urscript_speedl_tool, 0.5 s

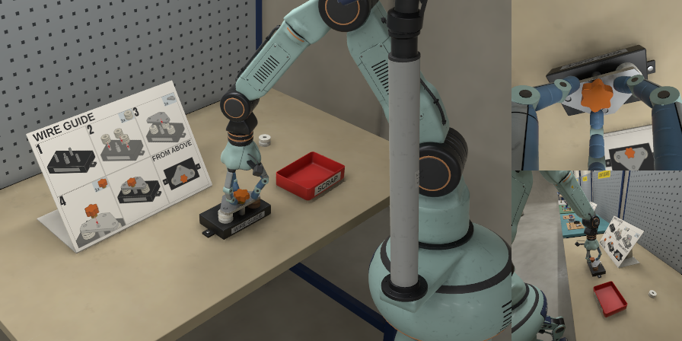R -41 957 1417, 0 100 0, -100 0 5, 45, tips 0 -31 147, 26 15 147, -26 15 146. Base. Camera 1046, 0 53 85, 100 1 0

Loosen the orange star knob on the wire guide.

speedl(in_tool([0.000, 0.000, 0.000, 0.00, 0.00, 2.12]), a=5)
rq_move(175)
set_thumb([0.000, 0.000, 0.000])
set_index([0.000, 0.000, 0.000])
set_middle([0.000, 0.000, 0.000])
set_base([0.000, 0.000, 0.000])
